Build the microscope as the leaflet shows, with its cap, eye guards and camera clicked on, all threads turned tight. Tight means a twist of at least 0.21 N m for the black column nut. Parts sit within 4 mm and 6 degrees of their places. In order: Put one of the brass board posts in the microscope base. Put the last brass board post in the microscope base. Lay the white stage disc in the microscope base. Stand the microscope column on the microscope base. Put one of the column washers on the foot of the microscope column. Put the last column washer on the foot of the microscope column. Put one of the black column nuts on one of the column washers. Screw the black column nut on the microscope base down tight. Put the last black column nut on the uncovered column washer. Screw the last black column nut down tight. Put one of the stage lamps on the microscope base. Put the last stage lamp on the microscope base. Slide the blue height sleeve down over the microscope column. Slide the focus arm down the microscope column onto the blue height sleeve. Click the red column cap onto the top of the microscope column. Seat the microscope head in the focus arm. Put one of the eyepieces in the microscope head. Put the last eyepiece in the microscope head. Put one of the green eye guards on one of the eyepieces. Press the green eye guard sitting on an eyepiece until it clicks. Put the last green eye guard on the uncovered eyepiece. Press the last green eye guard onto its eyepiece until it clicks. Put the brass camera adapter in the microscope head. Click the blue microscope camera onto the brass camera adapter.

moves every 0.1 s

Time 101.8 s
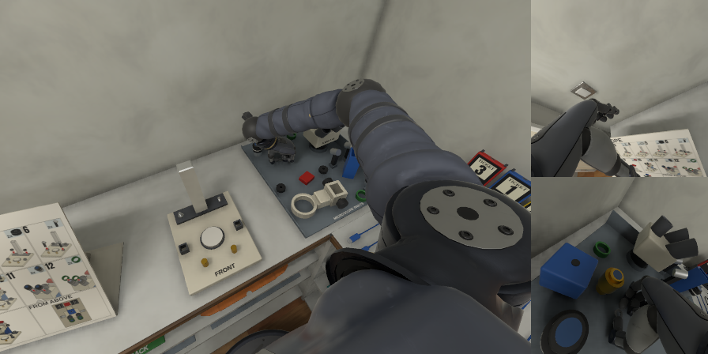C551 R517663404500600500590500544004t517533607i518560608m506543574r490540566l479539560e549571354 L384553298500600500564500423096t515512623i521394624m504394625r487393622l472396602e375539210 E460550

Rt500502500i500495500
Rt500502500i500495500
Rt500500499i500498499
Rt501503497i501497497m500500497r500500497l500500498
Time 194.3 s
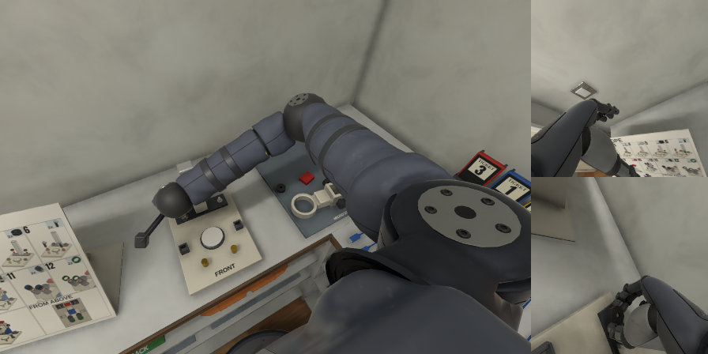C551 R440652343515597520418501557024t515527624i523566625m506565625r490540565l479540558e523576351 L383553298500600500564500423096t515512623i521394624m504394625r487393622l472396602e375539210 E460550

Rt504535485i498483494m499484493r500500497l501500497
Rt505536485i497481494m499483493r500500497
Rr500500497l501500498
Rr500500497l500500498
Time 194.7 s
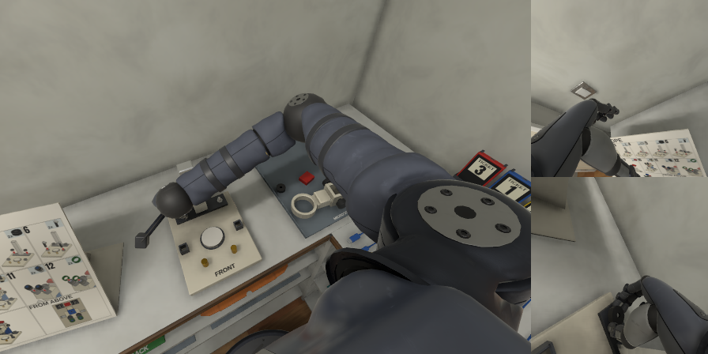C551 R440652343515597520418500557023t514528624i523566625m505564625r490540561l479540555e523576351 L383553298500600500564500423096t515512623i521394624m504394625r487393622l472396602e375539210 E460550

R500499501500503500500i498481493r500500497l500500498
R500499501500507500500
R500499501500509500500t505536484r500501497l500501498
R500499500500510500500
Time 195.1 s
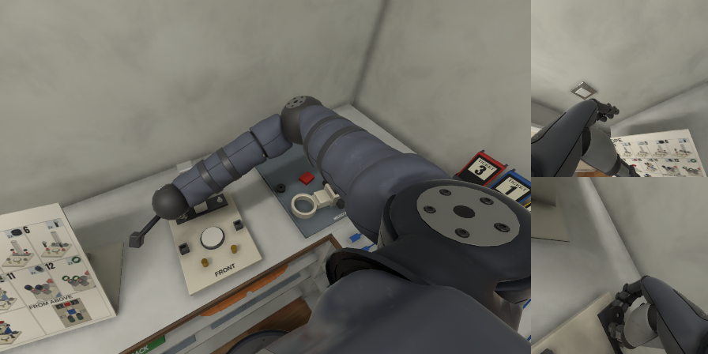C551 R440652343516597518424500565022t513528624i524565625m505564625r490540558l479540553e522577350 L383553298500600500564500423096t515512623i521394624m504394625r487393622l472396602e375539210 E460550

R500499500500510500500
R500499501501510500500r500501499l500501499
R500499501501510500500
R500499501500510500500
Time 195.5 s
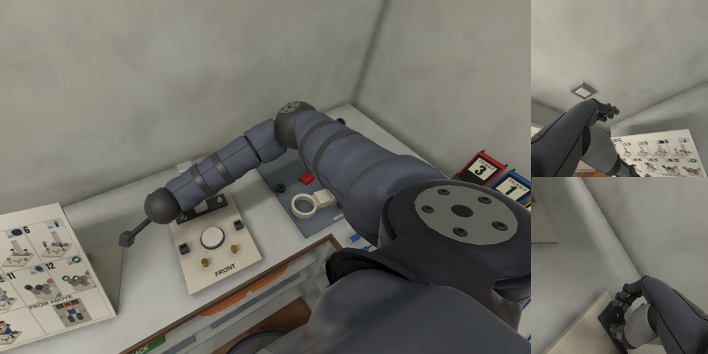C551 R440652343518597517434500575022t511528624i524565625m505565625r490541557l478541552e519579349 L384553298500600500564500423096t515512623i521394624m504394625r487393622l472396602e375539210 E460550

R500499501500510500500t510536484i497483494r500501499
R500499501500510500500e491500497
R500499501500510499500
R500499501500509499500
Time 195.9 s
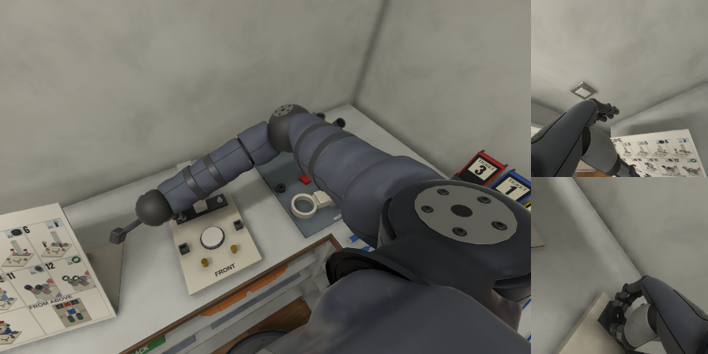C551 R440652343521597514445500583022t511527624i525564625m505564625r490542556l478542551e516580347 L383553298500600500564500423096t515512623i521394624m504394625r487393622l472396602e375539210 E460550

R500499501500507500500
R500499501500506500500
R500499501500505500500t512537484r499501500l500500499
R500499500500504500500
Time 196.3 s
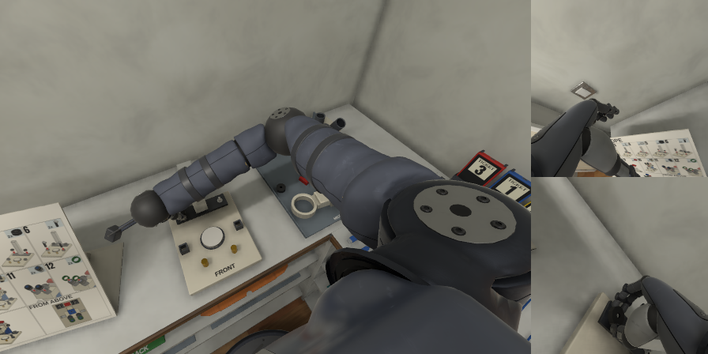C551 R440652344521597512451500587022t510527624i525564625m505564625r490543556l478542551e514581346 L383553298500600500564500423096t515512623i521394624m504394625r487393622l472396602e375539210 E460550

R500499500500504500500
hold
R500499500500502500500t513537483i496483494
hold
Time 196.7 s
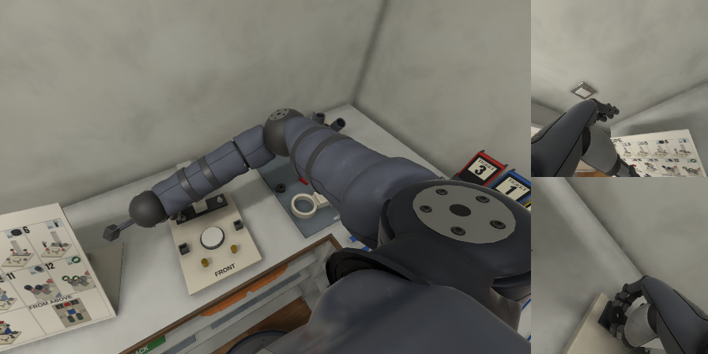C551 R440652343521597512453500588022t511527624i524564625m505564625r490543556l478542551e513581346 L383553298500600500564500423096t515512623i521394624m504394625r487393622l472396602e375539210 E460550

hold
Rt509524492i498489496m500490496
Rt501504499i500498499m500498499
Rt500499500i501501500m500501500
R500499500500501499500t500498500i500502500m500502500
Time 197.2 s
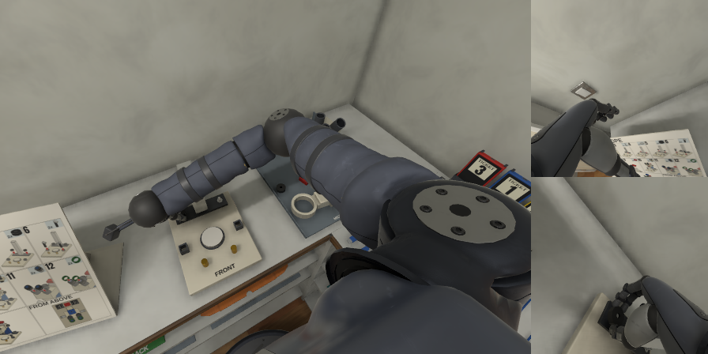C551 R440652344522597512453500589025t510525624i524565625m505565625r490543556l478542551e513581346 L383553298500600500564500423096t515512623i521394624m504394625r487393622l472396602e375539210 E460550

Rt500497500i500503500m500503500
Rt501494500i500506500m500506500r500499501l500499501
Rt503495500i500506500r500500503
Rt503498500i500503500m501503500r500499504l500499504
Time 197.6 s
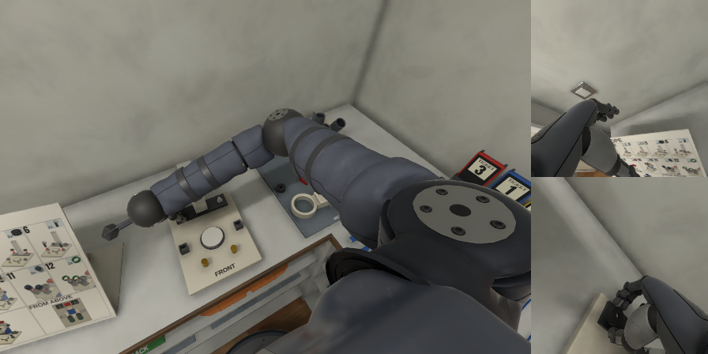C551 R440652344522597511454500589036t512520624i524571625m505571625r490542557l478541551e513581346 L383553298500600500564500423096t515512623i521394624m504394625r487393622l472396602e375539210 E460550

Rt503501500r501497505l501499503
Rr501497504l501499506
Rr500498504
Rl501500504
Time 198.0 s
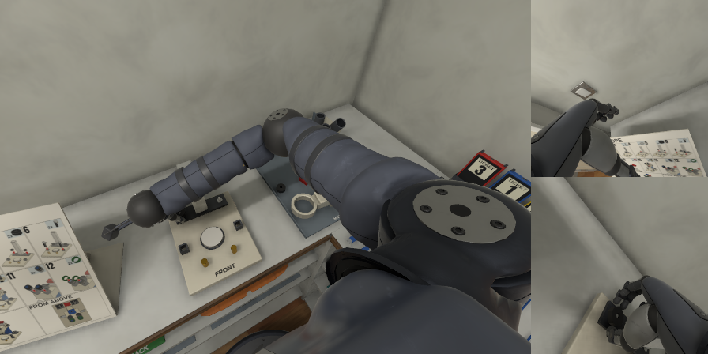C551 R440652344522597511454500589036t514521624i524572625m506572625r490539563l478539557e513581346 L383553298500600500564500423096t515512623i521394624m504394625r487393622l472396602e375539210 E460550

hold
Rt501498500i499502500m500503500r500501501
R500500500500497500500r500501501
R500500500500495500500m500502500r500501501
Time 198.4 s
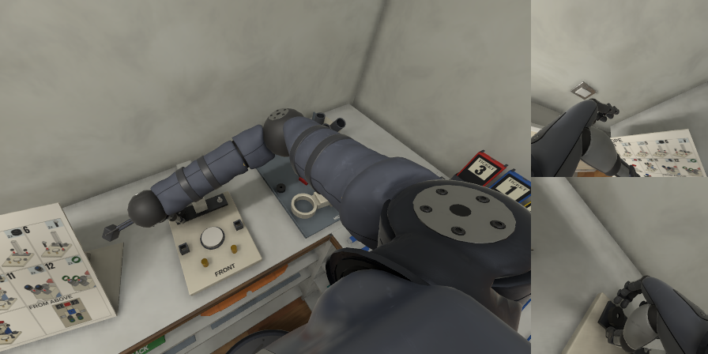C551 R440652344522597512452500587040t515519624i523574625m506574625r490540565l479540559e513581346 L383553298500600500564500423096t515512623i521394624m504394625r487393622l472396602e375539210 E460550

R501500500500494501500
R501500500500494501500
R501500499500494500500
R500500499500494500500
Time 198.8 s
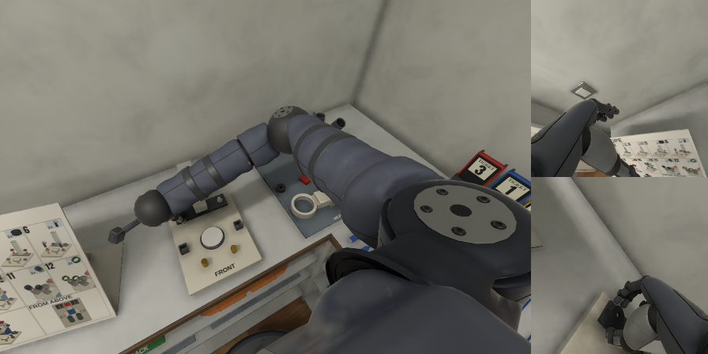C551 R440652343521597514444500583040t515519624i523574625m506575625r490540566l479540559e515581347 L383553298500600500564500423096t515512623i521394624m504394625r487393622l472396602e375539210 E460550

R500500500500494500500
R500499500500494500500
R500499500500494500500
R500500500500494500500
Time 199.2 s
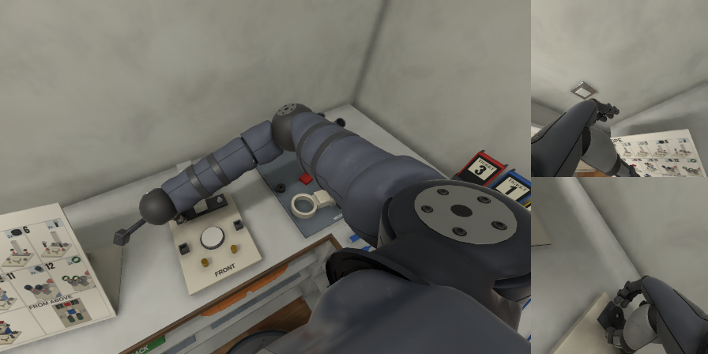C551 R440652344519597516437500578040t515519624i523574625m506575625r490540566l479540559e517580348 L383553298500600500564500423096t515512623i521394624m504394625r487393622l472396602e375539210 E460550

R501501499499494500500
R501500499499494500500e504495503
R501500500500494500500
R500500500500494500500
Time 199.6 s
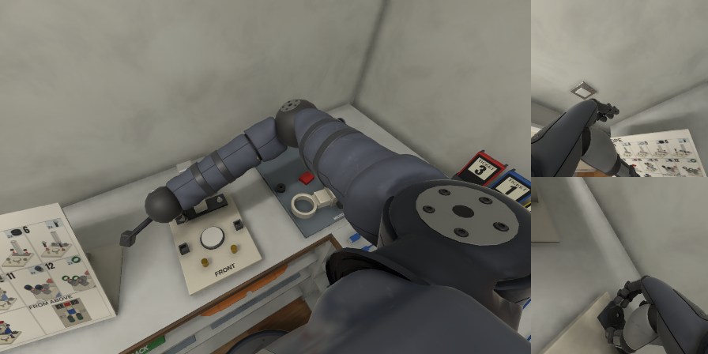C551 R440652343518597517430500572040t515519624i523574625m506575625r490540566l479540559e519578349 L383553298500600500564500423096t515512623i521394624m504394625r487393622l472396602e375539210 E460550

R500500499500494501500
R500500500500494501500
R500500500500494500500
R500500500500494500500
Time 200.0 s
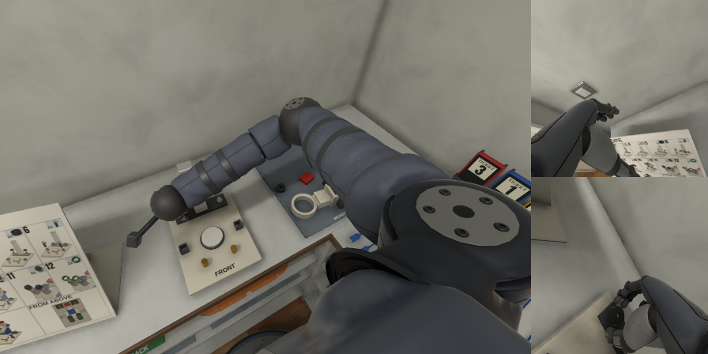C551 R440652343516597518424500565040t515519624i523574625m506575625r490540566l479540559e521578350 L383553298500600500564500423096t515512623i521394624m504394625r487393622l472396602e375539210 E460550

R500500499500494500500
R501500499500494500500
R501500500500494500500
R501500500500495500500
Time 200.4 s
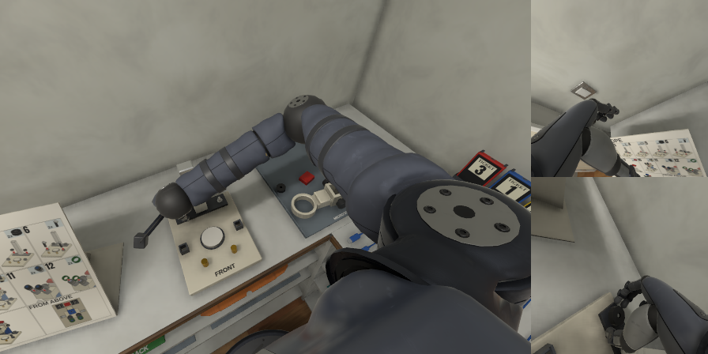C551 R440652343514597520419500558040t515519624i523574625m506575625r490540566l479540559e523577351 L383553298500600500564500423096t515512623i521394624m504394625r487393622l472396602e375539210 E460550

hold
hold
Rt500503500m500498500
Rt500511500i500491500m500490500
Rt500512500i500490500m500489500
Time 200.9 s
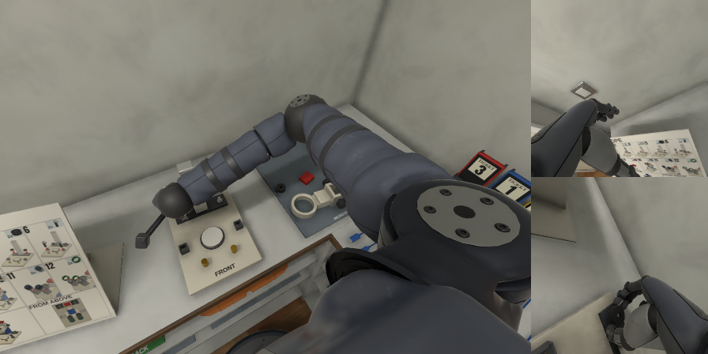C551 R440652343514597520418500557029t515525624i523569625m506569625r490540566l479540559e524577351 L383553298500600500564500423096t515512623i521394624m504394625r487393622l472396602e375539210 E460550

Rt500511500i500490500m500488500
Rt500502499i500497500m500498499
R500500500t501516495i499495498m500492496r500500498l500500499
Rt503530488i498489496m499486493r500500497l500500497
Rt504536485i498485495m499483492r500500497
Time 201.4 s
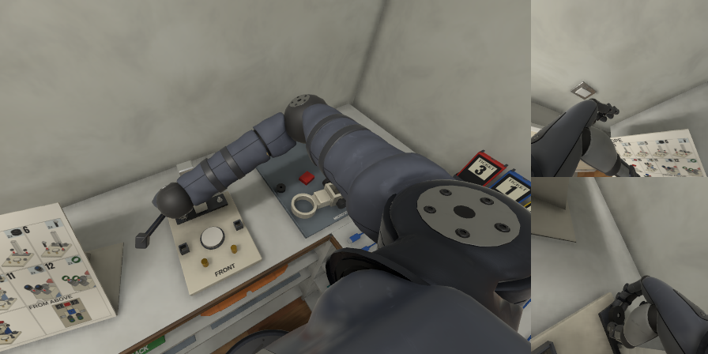C551 R440652343514597520418500557023t516528624i523566625m506566625r490540563l479540557e524577351 L383553298500600500564500423096t515512623i521394624m504394625r487393622l472396602e375539210 E460550

Rr500500497l501500497
Ri498484495m500482492r500500497
Rr500500497l501501498
R499500500500503500500r500500497l500500498
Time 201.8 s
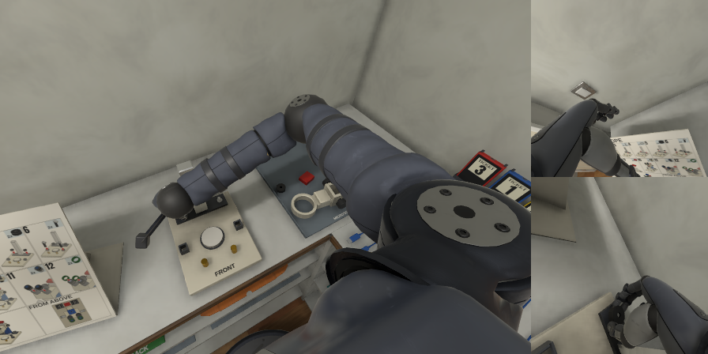C551 R440652343514597520418500557023t516528624i524565625m506566625r490540560l479540554e524577351 L383553298500600500564500423096t515512623i521394624m504394625r487393622l472396602e375539210 E460550

R499500500500507500500
R499500501500509500500t503535485r500501498l500500498
R499500501500510500500e492500498
R500500501500510500500
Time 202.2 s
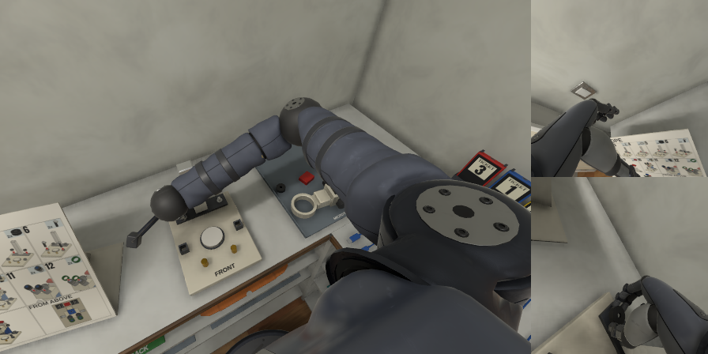C551 R440652343516597518426500567023t513528624i524564625m506566625r490541558l479540552e521578350 L383553298500600500564500423096t515512623i521394624m504394625r487393622l472396602e375539210 E460550

R500500501500510500500t506535485r500501499l500501499
R500500501500510500500
R500499501500510499500
R500499502500510499500t510535485m499481492r499501499l500501499
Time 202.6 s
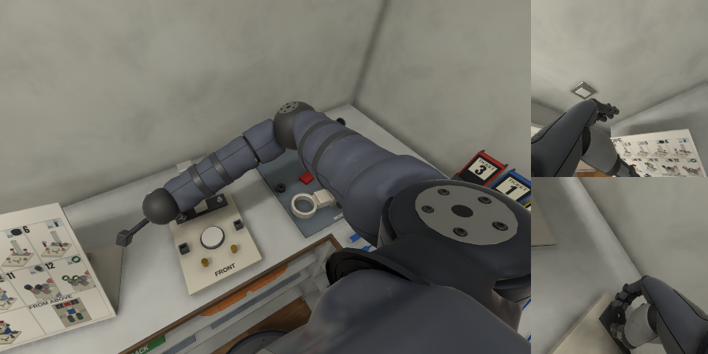C551 R440652343518597515436500577022t510528624i524564624m506566625r490542557l478541552e518579349 L383553298500600500564500423096t515512623i521394624m504394625r487393622l472396602e375539210 E460550

R500500502500510499500
R501499502501510499500
R501499502501510499500t512536484m500482492r500501499
R501500502500507500500
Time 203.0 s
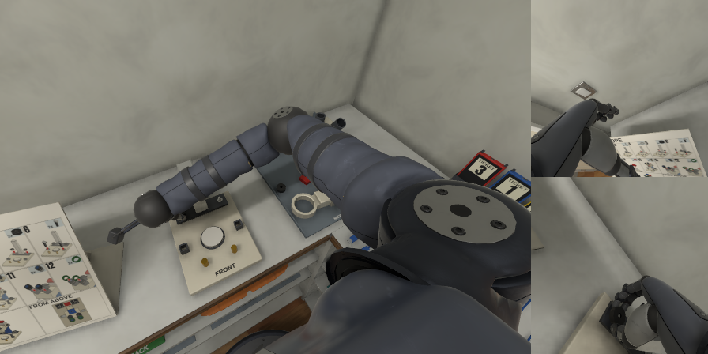C551 R440652343520597513446500584022t509528624i525563624m505566625r490543556l478542551e515581347 L384553298500600500564500423096t515512623i521394624m504394625r487393622l472396602e375539210 E460550

hold
Rt515536484
hold
R500500500500500500500
hold
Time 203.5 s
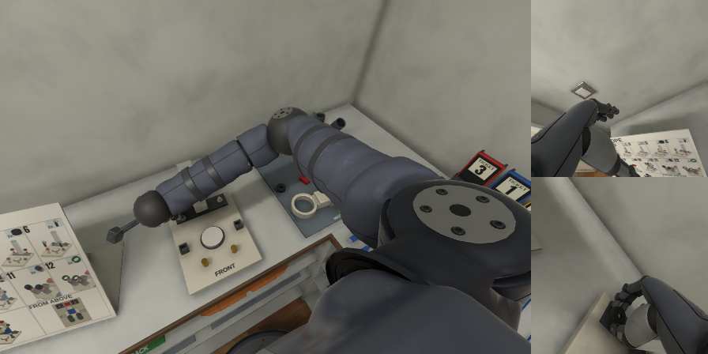C551 R440652343520597513447500585022t510528624i525563624m505566625r490543556l478542551e515581347 L384553298500600500564500423096t515512623i521394624m504394625r487393622l472396602e375539210 E460550

Rt516536484
hold
Rt516535485m500482492
Rt508518495i498494498m500491497
Rt499500500i500501500m499500500
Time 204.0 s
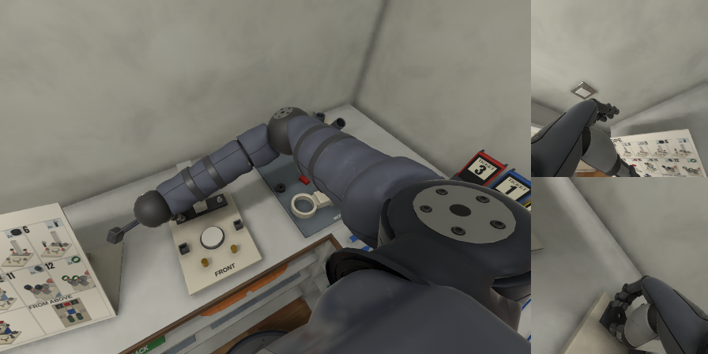C551 R440652343519597513446500584023t511527624i525564624m506567625r490543556l478542551e515581347 L383553298500600500564500423096t515512623i521394624m504394625r487393622l472396602e375539210 E460550

Rt499499500i500502500m500501500
Rt500498500i500503500m500502500
Rt501497499i500503500m500503499
Rt502493500i500507501m500506500r500498502l500499502
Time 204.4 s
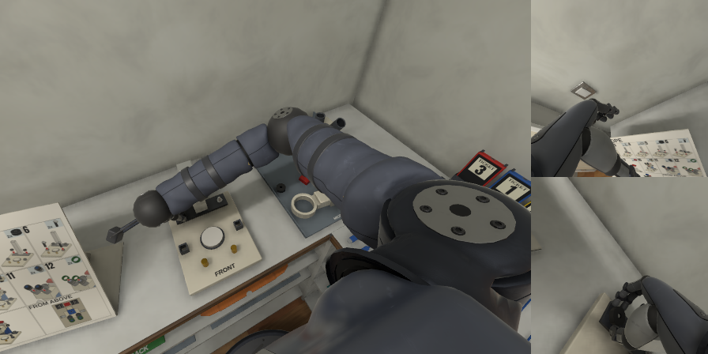C551 R440652343520597513447500585030t510524624i525567624m505570625r490543556l478542551e515581347 L383553298500600500564500423096t515512623i521394624m504394625r487393622l472396602e375539210 E460550

Rt504495500i499508501m501504500r500499503l500499503
Rt504498500i499509501m501501500r500498507l501498506
Rt503501500i499507500l500499504
Ri499500500l500500503
